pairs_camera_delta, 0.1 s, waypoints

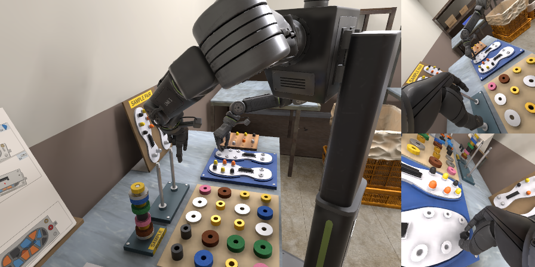R 105 69 1157, 3 91 40, -83 25 -50, 9, tips 12 24 104, 13 54 104, 5 38 53, -9 36 47, -18 35 43. L -53 56 712, 4 92 40, -14 40 -91, 38, tips 13 -5 104, 12 -73 105, 5 -36 63, -9 -33 55, -18 -33 50. Base. Camera 572, -3 -92 -40

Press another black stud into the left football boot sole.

R: position x=+2 y=-16 z=-1 rotation rx=-0.3 ry=+0.4 rz=-0.3 grip=+1 thumb thumb_x=+0 thumb_y=-2 thumb_z=+0 index index_x=+0 index_y=+0 index_z=+0 middle middle_x=+0 middle_y=+0 middle_z=+1 ring ring_x=+0 ring_y=+0 ring_z=+1 little little_x=+1 little_y=-2 little_z=+2 | L: position x=+0 y=+0 z=+0 rotation rx=+0.3 ry=+0.2 rz=+0.0 grip=+1 thumb thumb_x=+0 thumb_y=+1 thumb_z=+0 index index_x=+0 index_y=-1 index_z=+0 middle middle_x=+0 middle_y=+0 middle_z=+0 ring ring_x=+0 ring_y=+0 ring_z=+0 little little_x=+1 little_y=+0 little_z=-1 | base forward=+0 left=+0 turn_left=+0.0
